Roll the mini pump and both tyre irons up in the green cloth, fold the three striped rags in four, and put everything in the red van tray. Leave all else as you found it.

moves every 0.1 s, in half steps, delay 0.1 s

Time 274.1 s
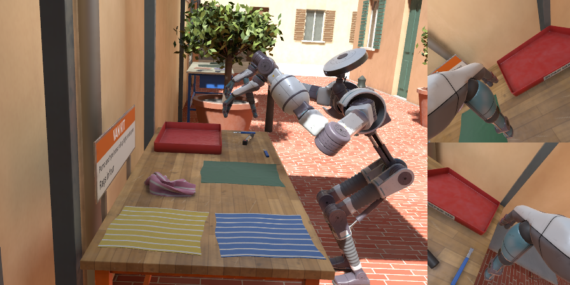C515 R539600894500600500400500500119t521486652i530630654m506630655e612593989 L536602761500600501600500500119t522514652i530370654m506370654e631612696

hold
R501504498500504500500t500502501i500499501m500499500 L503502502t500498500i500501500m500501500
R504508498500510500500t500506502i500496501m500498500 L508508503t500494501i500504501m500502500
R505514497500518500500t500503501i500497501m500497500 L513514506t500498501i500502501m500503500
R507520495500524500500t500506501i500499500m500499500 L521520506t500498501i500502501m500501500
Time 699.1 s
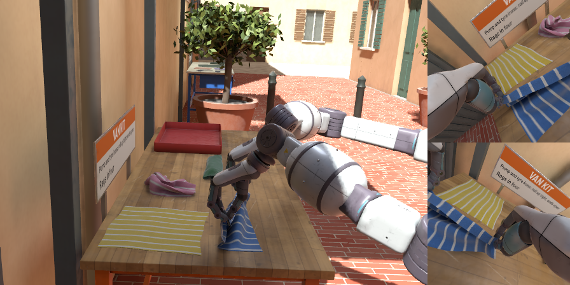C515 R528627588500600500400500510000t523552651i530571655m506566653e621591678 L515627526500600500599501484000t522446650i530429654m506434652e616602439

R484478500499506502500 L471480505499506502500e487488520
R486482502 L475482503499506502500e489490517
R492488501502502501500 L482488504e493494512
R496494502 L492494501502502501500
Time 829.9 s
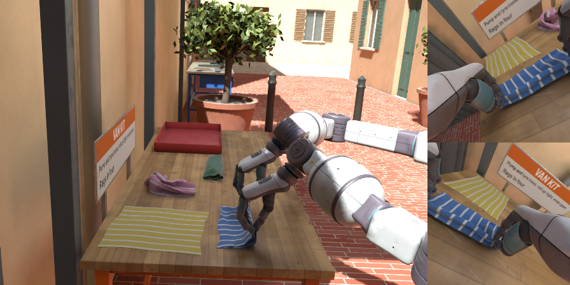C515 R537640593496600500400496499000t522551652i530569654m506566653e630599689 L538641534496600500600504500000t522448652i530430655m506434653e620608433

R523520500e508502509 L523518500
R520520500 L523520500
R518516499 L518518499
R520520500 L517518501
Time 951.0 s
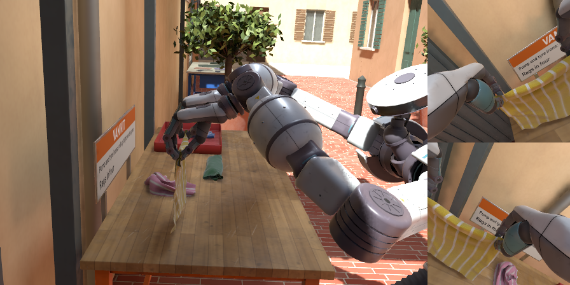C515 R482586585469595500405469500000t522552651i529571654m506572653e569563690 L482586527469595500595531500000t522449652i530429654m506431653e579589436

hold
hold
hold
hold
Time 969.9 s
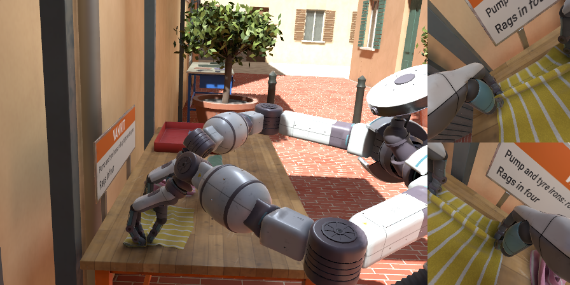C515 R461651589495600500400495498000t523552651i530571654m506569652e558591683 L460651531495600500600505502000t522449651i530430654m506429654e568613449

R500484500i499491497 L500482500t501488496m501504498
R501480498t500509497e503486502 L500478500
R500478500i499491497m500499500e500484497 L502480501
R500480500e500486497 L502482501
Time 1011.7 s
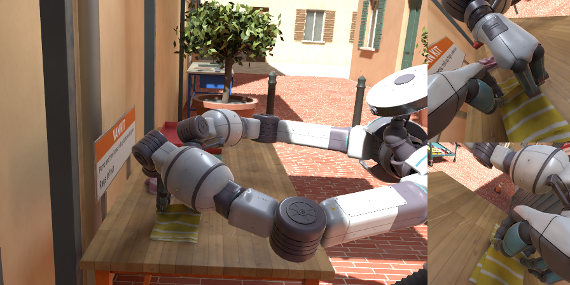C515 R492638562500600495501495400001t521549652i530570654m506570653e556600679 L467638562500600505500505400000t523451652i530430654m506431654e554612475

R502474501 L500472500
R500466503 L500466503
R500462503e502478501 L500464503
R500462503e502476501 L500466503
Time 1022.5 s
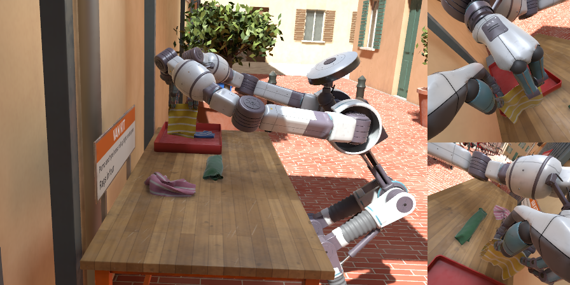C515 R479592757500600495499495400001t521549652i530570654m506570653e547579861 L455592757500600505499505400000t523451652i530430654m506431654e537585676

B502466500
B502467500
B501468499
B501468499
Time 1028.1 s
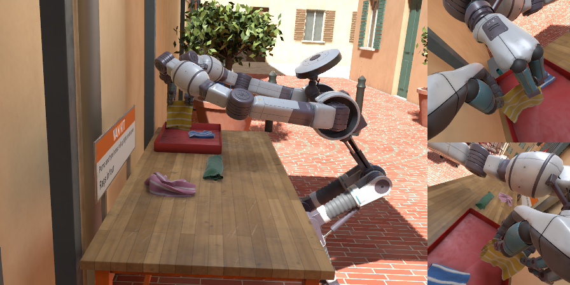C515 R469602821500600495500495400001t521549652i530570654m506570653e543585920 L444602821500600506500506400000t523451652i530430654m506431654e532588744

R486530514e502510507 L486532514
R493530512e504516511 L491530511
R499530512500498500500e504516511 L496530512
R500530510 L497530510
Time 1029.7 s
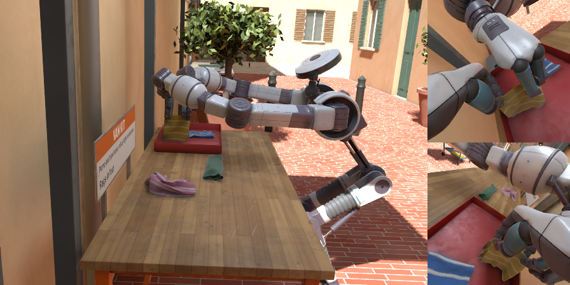C515 R467621820500600495501495400001t521549652i530570654m506570653e543594922 L442621820500600506500506400000t523451652i530430654m506431654e532599741

R500510474 L499510472
R500510474 L498512473
R501510473 L500510474
R500510474 L500510474
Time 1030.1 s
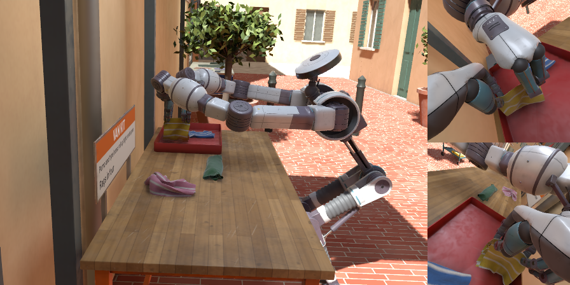C515 R467623814500600495501495400001t521549652i530570654m506570653e541595918 L442623815500600506500506400000t523451652i530430654m506431654e533601736

R501512476 L499510472
R501512473e497500490 L500512474
R501512473 L500512474
R501512473 L499514472
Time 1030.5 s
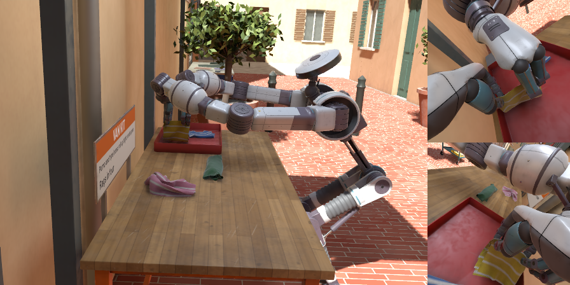C515 R467626809500600495501495400001t521549652i530570654m506570653e540595915 L442626809500600506500506400000t523451652i530430654m506431654e534603732

R501516473 L499514472
R499518472 L499518472e506504479
R501520470 L499520472
R502520471 L499522469
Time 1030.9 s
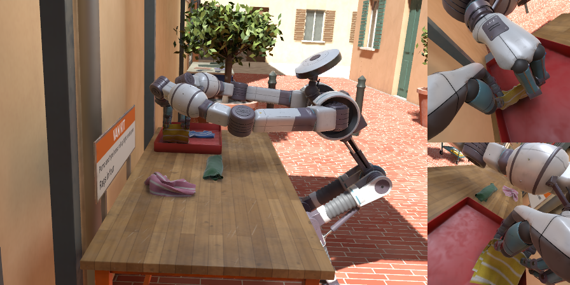C515 R467629802500600495501495400001t521549652i530570654m506570653e538597911 L442630803500600506500506400000t523451652i530430654m506431654e535604727

R502524471 L501524470
R499524472 L501522470
R499522472 L499522472
R501520473e496504486 L500520474
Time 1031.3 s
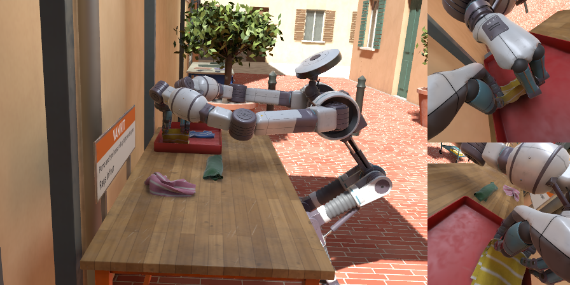C515 R467634796500600495501495400001t521549652i530570654m506570653e537599907 L442635796500600506500506400000t523451652i530430654m506431654e537608723

R501520476e496504486 L500520477
R502520478e496508486 L499520476
R502518478e496508486 L499518476
R500520480e496508486 L500518477
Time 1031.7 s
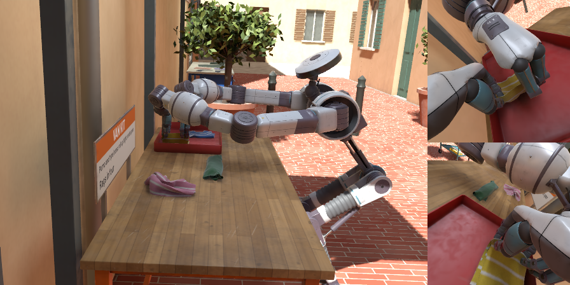C515 R467639791500600495501495400001t521549652i530570654m506570653e536601903 L442639791500600506500506400000t523450652i530430654m506431654e538610720

R500520480 L500518480
R500518480 L499518482
R500518480 L499520482
R501518483 L499518482
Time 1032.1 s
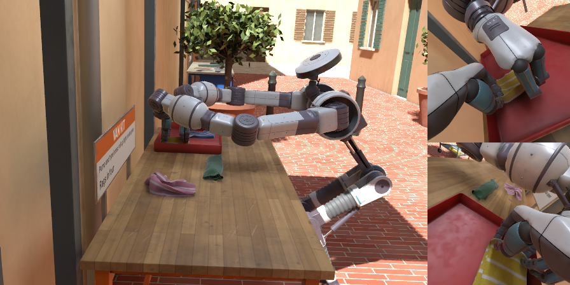C515 R467643786500600495501495400001t521549652i530570654m506570653e535603900 L442643787500600506500506400000t523450652i530430654m506431654e539613718

R501516486 L501516483
R501512488 L500512487
R500510490 L499510492
hold
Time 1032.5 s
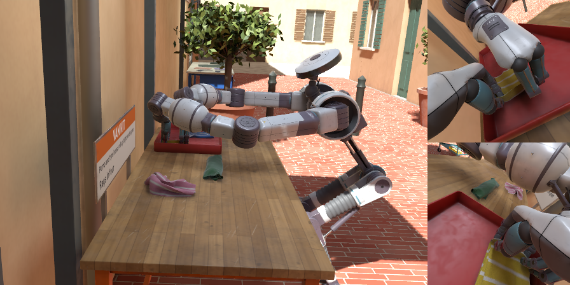C515 R467646784500600495501495400001t521549652i530570654m506570653e534604898 L442646784500600506500506400000t523450652i530430654m506431654e540614716

hold
hold
hold
R502500497494500501500 L500500497493500499500
R501500493489500501500 L501500493487500500500
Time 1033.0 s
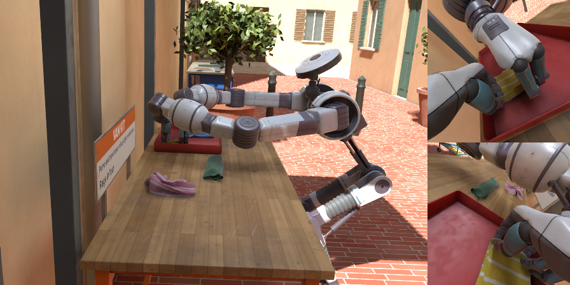C515 R467646783500600494501494400001t521549652i530570654m506570653e534605898 L442646783500600505500505400000t523450652i530430654m506431654e540614716

R502500491483500499500 L500500490482500501500
R503500487478500498500e506530515 L501500486477498500500
R503502487477500500500 L501500488474500500500
R501500488477502500500 L500500490474500500500e493470512
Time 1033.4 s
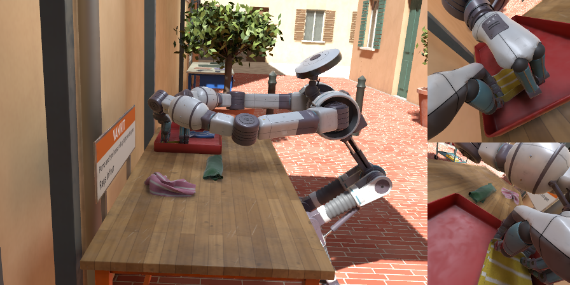C515 R468646780500598481501481402000t521549652i530570654m506570653e536611901 L443646780500600490501490400000t523451652i530431654m506431654e539609718

R502502491477500500500 L501498493474500500500e490466515
R501502493480500500500 L501500493477500500500
R501502493487500500500t501509497i500492497m500498499 L499500494486500499500t500491497i500508497m500502499
R502502494493500499500t501500500i500499499m500501500 L499502494t499499500i500502499m500499500
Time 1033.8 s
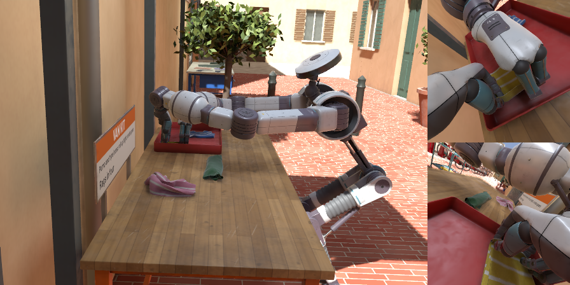C515 R468646778500594467500467406000t521549652i530570654m506570653e537619903 L443646778500596473501473404000t523451652i530431654m506431654e537604721

R502500494t500493501i500504500m500504501 L499500494497500500500t499507501i500495500m500494501
R501500496497500500500t500493502m500503501 L501498496497500500500t499506501i500497501m500497501
R500500497497500500500t500491502i500507501m500505501 L500498497t499509501i500494501m500495501
R500500497497500500500t500496500i500503500m500502500 L498500499498500499500t500503500i500498500m500498500
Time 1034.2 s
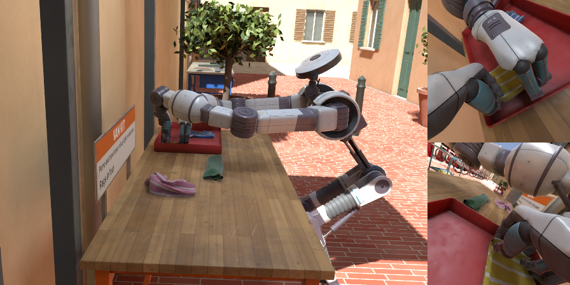C515 R468646777500593464500464407010t521543653i530574654m506574654e537621903 L443646776500596471501471404009t522456653i530427655m506427655e537604721

Rt500495500i500504500m500504500 L501500498t500504500i500496500m500496500
R500498497t500499500i500500501m500501500 L501498498t500501500i500499500m500499500
R500494497t500497500i500503500m500503500 L501494496t500504500i500496500m500496500
R501488496503500500500t500499500i500501500 L500488497503500500500t500501500i500499500m500499500
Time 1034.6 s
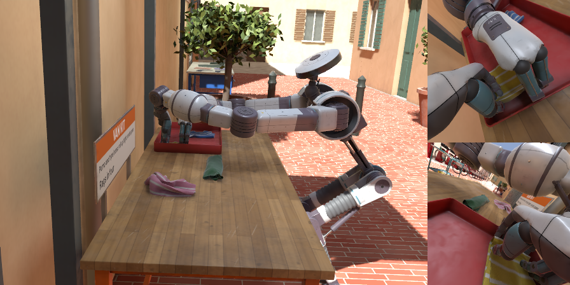C515 R468646776500593463501463407019t521538653i530577655m506577655e537621903 L443646776500595470500470405016t521460653i530424655m506424655e537603721

R501480498506500499500t500496500i500504500m500504500 L500480497504500501500t500504500i500496500m500496500
R501474498507500501500t500499500i500501500m500501500 L500474497504500501500t500501500i500499500m500499500
R501470496t500496500i500504500m500503500e494468495 L502470497506500499500t500505500i500496500m500496500
R501468496504500501500t500499500i500501500m500501500 L502470497506500499500t500501500i500499500m500499500
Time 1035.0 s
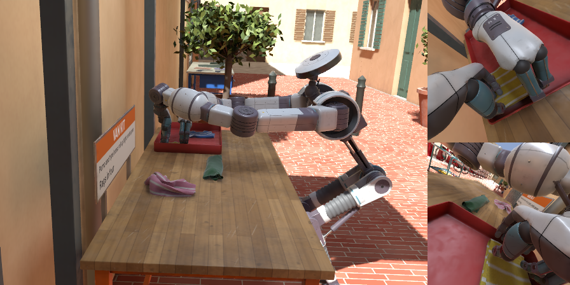C515 R468641776500594466500466406024t521536653i530580655m506581655e536615902 L443641776500596473500473404022t521463653i530421655m506421655e537602720

R500474500506500499500t500497500i500503500m500502500 L500476497t500503500i500497500m500497500
R500480500 L500482500503500500500
Ri500501500 L500490500
Rm500501500
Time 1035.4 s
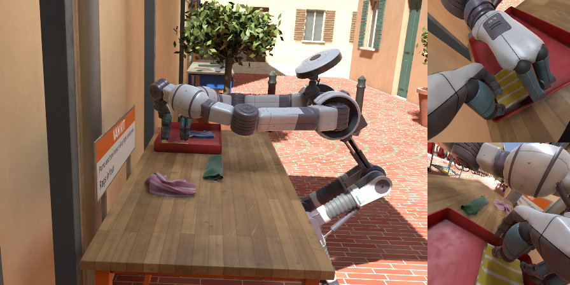C515 R468636775500595469500469405030t521533653i530583655m506583655e535612901 L443636775500597476500476403029t521467653i530417655m506417655e537600720

R500500500 L500500500
hold
R500498500i500501500m500501500 L500498500t501501500i500499500m500499500
R502490507503506500500 L502490497504496501500
R506478512507512501500t501499500i500501500m500501500 L507478495507490501500t500501500
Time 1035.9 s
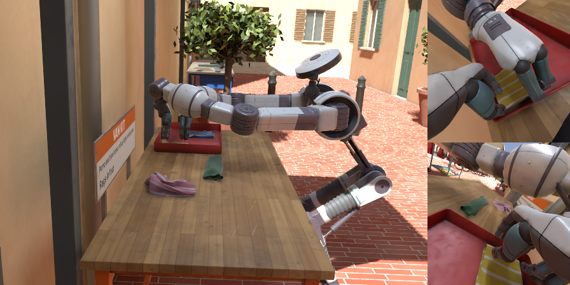C515 R468635776500595470499470405031t521533653i530584655m506584655e536611902 L443635775500597477502477403031t522467653i530416655m506416655e538600719

R510464520511516499500t501497500i500502500m500502500 L512464491512482501500t500503500i500498500m500498500
R513458526515520497500t500498500i500501500m500501500 L515456491515476504500t500502500e520496449
R512458530517524498500t500497500i500503500m500503500 L516458487516476502500t500504500i500497500m500496500e526498444
R514462531516524500500t500499500i500501500m500501500e514430534 L517464491516476502500t500501500i500499500m500499500
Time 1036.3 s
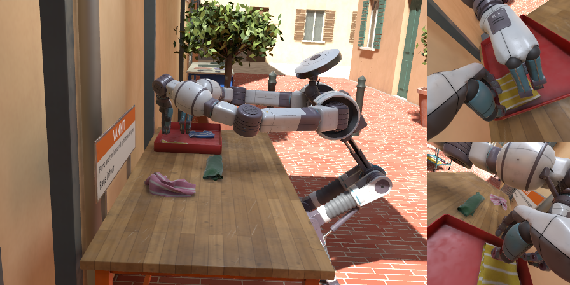C515 R471627782497598480484480403035t521530653i530586655m506586655e537599908 L446627774502599487517487402036t521470653i530414655m506414655e542600709

R510470536511526499500t500497500i500503500m500503500e517440536 L518472494513474503500t500503500i500497500m500497500
R510476539507526498500t500499500i500501500m500501500e519454538 L520478498510472503500t500501500i500499500m500499500
R511484541504528498500t500498500i500502500m500502500e522462543 L518482499508472503500t500502500i500498500m500498500
R511484541501528498500e525464545 L520486500505472504500
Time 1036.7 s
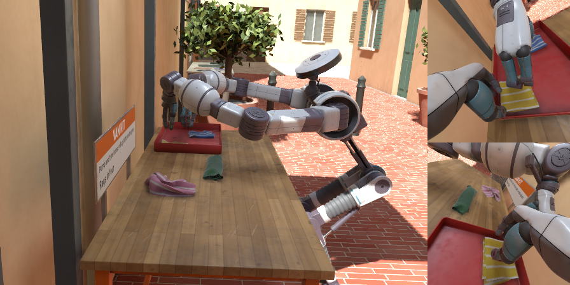C515 R473622790495599487464486408039t521528653i530588655m506588655e542588917 L450621773501600495537495407040t521472653i530412655m506412655e548601698

R512482543501528498500t500498500i500502500m500502500 L521484499503472502500t500502500i500498500m500498500
R512482543501528498500i500501500m500501500 L524484499503472502500
R511486544501530498500t500498500i500501500m500501500 L524486499502472504500
R510486546501530498500 L523488500502472504500t500501500i500499500m500499500
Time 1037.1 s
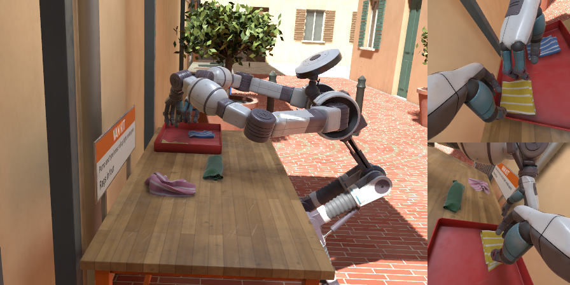C515 R475618800493599489444487418043t521526653i530590655m506590655e548581926 L455618773500600497557497418043t521474653i530410655m506410655e553600690

R510488546501528498500i500501500m500501500 L523486500505470504500t500501500
R510488549501528498500i500501500e530472536 L526486500505470504500t500501500i500499500
R510488549501528498500t500499500i500501500m500501500e527470534 L527488498503472502500t500502500i500499500m500499500e522490472
R512488550503528500500i500501500 L527490498503472502500e524486473
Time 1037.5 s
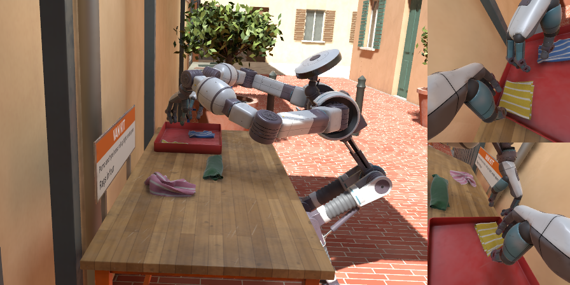C515 R477616811492599491428488432045t521525653i530591655m506591655e554576934 L461616773498600499574501432045t521475653i530409655m506409655e558599683

R510490551503530500500t500498500i500501500m500501500 L527488501502472504500i500499500
R509494553501530498500 L530492501502472504500i500499500m500499500
R508492555501528498500i500501500m500502500 L528492499503472502500t501501500i500499500
R509492556502528497500m500501500 L528494499503470502500i500499500m500499500
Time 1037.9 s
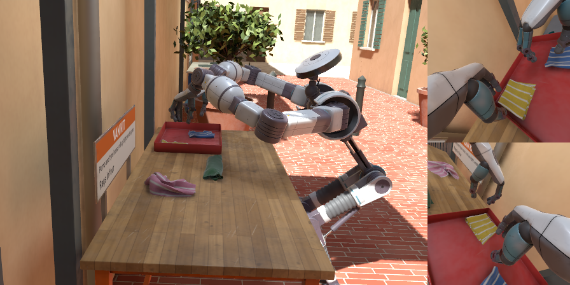C515 R480614822491599493414489450048t521524653i530592655m506592655e560573941 L467613773495600500587504450048t521476653i530408655m506408655e563597678

R509494556504528498500t501499500i500501500m500501500e525482523 L530494501503470502500t500502501i500499500m500499500
R511496557503528500500i500501500e527484524 L533494500503472502500t500501501
R509496560503530500500t500498500i500502500m500501500e527492527 L534496499502472504500t500501500i500499500m500499500
R508498557501528498500i500501500e524492521 L533498500502472504500
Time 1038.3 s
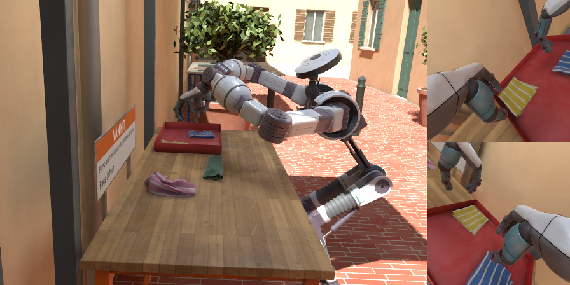C515 R482613835491600496405490470050t521523653i530593655m506593655e566570947 L474612773493600501595508471050t521477654i530407655m506407655e566596675

R506498548501522498500t500499500 L524500501502478501500
R504498534501516498500 L517498501502484501500
R502502517 L510502500
R500502503503502500500
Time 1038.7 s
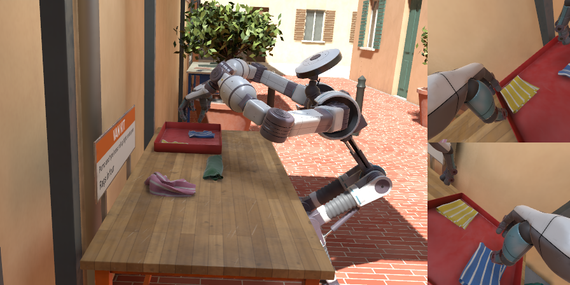C515 R483612843491600497402491482051t521522653i530594655m506594655e570570950 L478612773491600502598509483051t521478653i530407655m506406655e567596674

R500500500
hold
hold
hold
hold
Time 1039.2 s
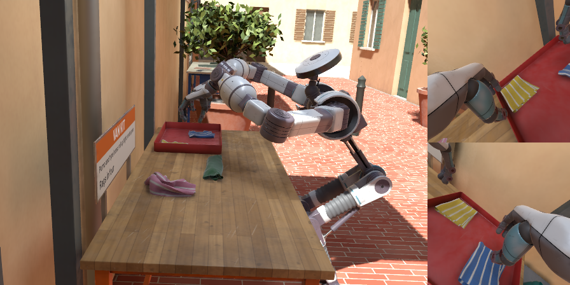C515 R483612843491600498402491482051t521522653i530594655m506594655e569570950 L478612773491600502598509483051t521478653i530407655m506406655e567596674

B500502500
B500505500
B500507500
B500509500
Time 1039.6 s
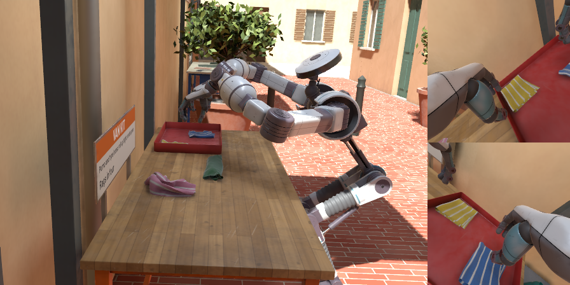C515 R483612842491600498402491482051t521522653i530594655m506594655e569570948 L478612772491600501598509483051t521478653i530407655m506406655e567596673

B500511500
B499513500
B499515500
B500517500
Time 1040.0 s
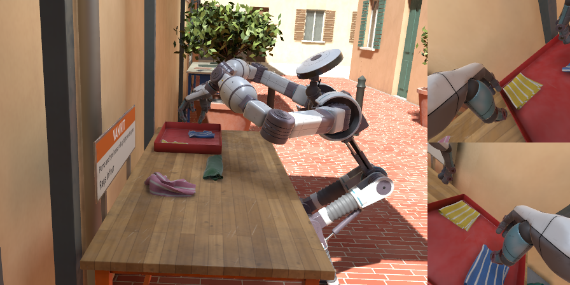C515 R483612836491600498402491482051t521522653i530594655m506594655e570570943 L478612766491600501598509483051t521478653i530407655m506406655e568596667

B500519500
R498502499 B500521500
B499522500
B499524500
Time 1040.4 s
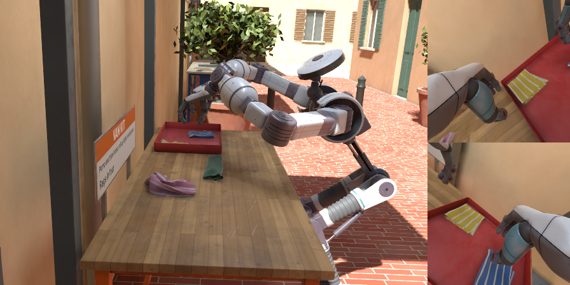C515 R483613827491600498402491482051t521522653i530594655m506594655e570570934 L478612757491600502598509483051t521478653i530406655m506406655e568596658

B499526500
B500528500
B500530500
B499531500
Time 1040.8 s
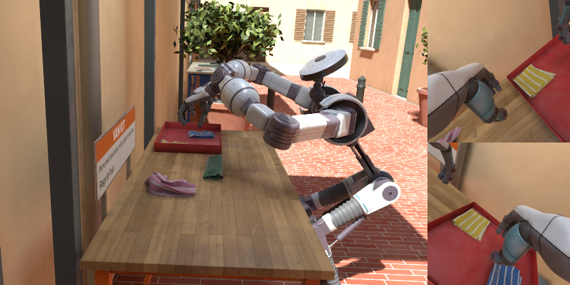C515 R483612815491600498402491482051t521522653i530594655m506594655e570570922 L479612745491600502598509483051t521478653i530406655m506406655e568596646

B499532500
B499533500
B499535500
B499536500
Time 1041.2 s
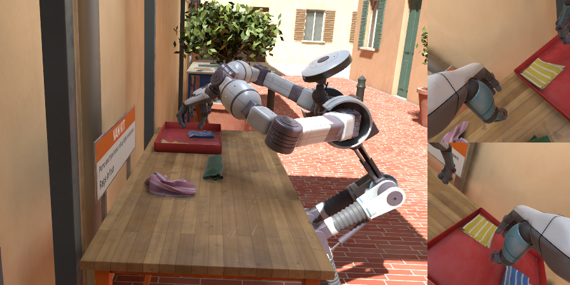C515 R484612800491600498402491482051t521522653i530594655m506594655e570570907 L479612730491600502598509483051t521478653i530406655m506406655e568596631

B499537500
B499538500
B499538500
B499539500
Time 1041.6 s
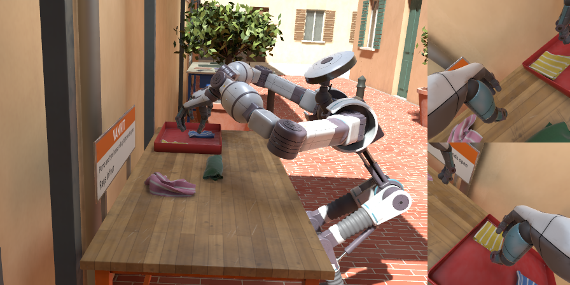C515 R484612784491600499402491482051t521522653i530594655m506594655e571570891 L480612714491600502598509483051t521478653i530406655m506406655e569596615

B499539500
B500540500
B500540500
B499540500
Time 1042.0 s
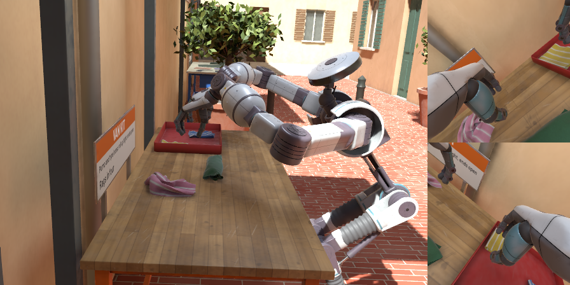C515 R485612766491600499402491482051t521522653i530594655m506594655e571570873 L480612696491600502598509483051t521478653i530406655m506406655e569596597

B499540500
B499540500
B499540500
B499539501
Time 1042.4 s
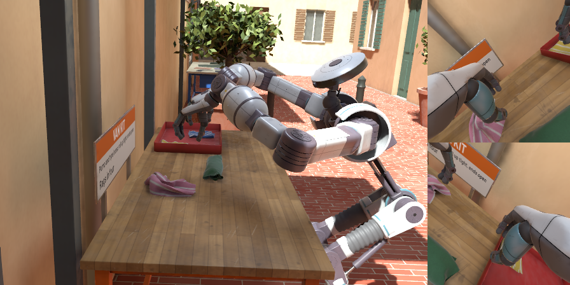C515 R485612748491600499402491482051t521522653i530594655m506594655e572570855 L480612678491600502598509483051t521478653i530406655m506406655e570596579

B499539500
B499538500
B499538500
B499537500
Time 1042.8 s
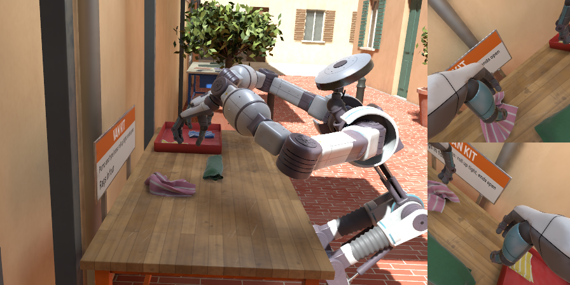C515 R486612731491600499402491482051t521522653i530594655m506594655e572570838 L481612661491600502598509483051t521478653i530406655m506406655e570596562

B499536500
B499535500
B499533500
B499532500
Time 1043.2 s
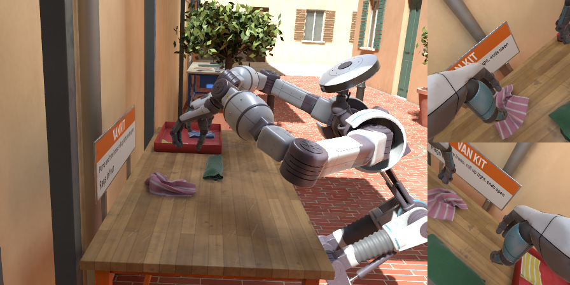C515 R486612716491600499402491482051t521522653i530594655m506594655e573570823 L481612646491600502598509483051t521478653i530406655m506406655e571596547

B500531500
B500530500
B499528500
B499526500
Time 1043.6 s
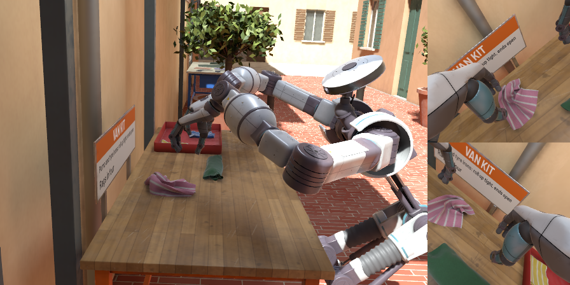C515 R486613703491600499402491482051t521522653i530594655m506594655e573570810 L481613633491600502598509483051t521478653i530406655m506406655e571596534

L502498501 B499524500
B500523500
B500521500
B500519500
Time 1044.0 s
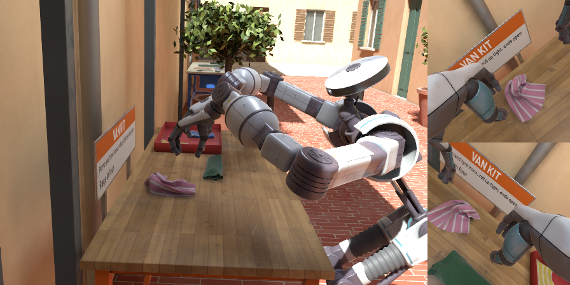C515 R487612693491600499402491482051t521522653i530594655m506594655e573570800 L482612623491600502598509483051t521478653i530406655m506406655e571596524

B499517500
B499515500
B500513500
B500511500
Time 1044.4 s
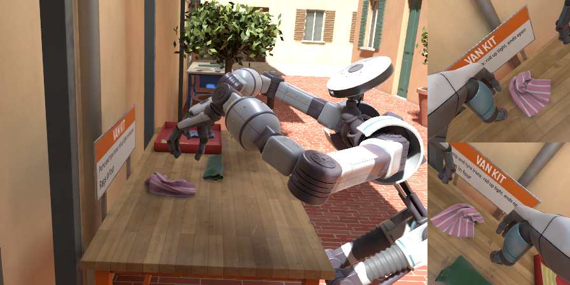C515 R487612686491600499402491482051t521522653i530594655m506594655e573570793 L482612616491600502598509483051t521478653i530406655m506406655e571596517

B500509500
B500507500
B500505500
hold
